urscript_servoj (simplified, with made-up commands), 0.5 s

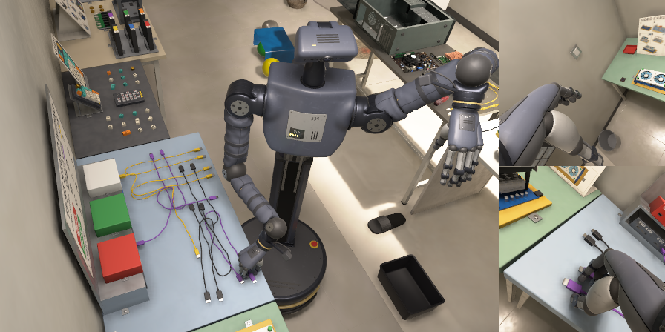R joints 3 4 -36 96 -32 -92 89, 442 -123 15, 6 4 -100, 59 -81 1, 12, tips 15 28 125, 15 66 126, 7 43 75, -10 40 66, -21 39 60. L joints -3 135 39 91 123 -80 28, 449 303 704, 0 0 -100, -100 0 0, 96, tips 15 12 123, 21 -106 124, 4 -106 125, -13 -107 122, -28 -104 102. Torso joints 822. Base. Camera 1191 -116 1423, -67 -4 -74, -11 99 5
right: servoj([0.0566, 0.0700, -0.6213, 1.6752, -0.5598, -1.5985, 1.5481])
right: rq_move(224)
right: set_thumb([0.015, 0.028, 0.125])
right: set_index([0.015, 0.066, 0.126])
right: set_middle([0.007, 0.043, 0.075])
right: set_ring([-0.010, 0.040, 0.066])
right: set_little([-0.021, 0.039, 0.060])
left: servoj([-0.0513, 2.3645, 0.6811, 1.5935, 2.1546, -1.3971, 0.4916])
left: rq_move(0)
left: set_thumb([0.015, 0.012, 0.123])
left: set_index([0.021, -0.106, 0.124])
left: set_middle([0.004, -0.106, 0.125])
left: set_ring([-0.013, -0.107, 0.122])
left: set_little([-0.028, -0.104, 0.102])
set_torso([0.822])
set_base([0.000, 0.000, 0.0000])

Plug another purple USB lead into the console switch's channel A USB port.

right: servoj([0.0566, 0.0688, -0.6224, 1.6590, -0.5564, -1.5904, 1.5519])
right: rq_move(255)
right: set_thumb([0.015, 0.036, 0.124])
right: set_index([0.016, 0.056, 0.125])
right: set_middle([0.006, 0.043, 0.074])
left: servoj([-0.0554, 2.3668, 0.6815, 1.5883, 2.1553, -1.3968, 0.4889])
